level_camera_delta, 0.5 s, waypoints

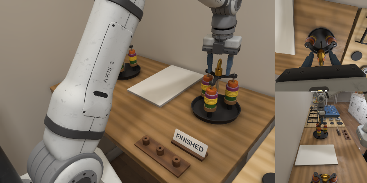R 250 353 669, 0 100 0, 83 0 -56, 52. Base. Camera 1393, -6 52 85, 99 11 0

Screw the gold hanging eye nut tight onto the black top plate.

R500496500500404500500 B500500500
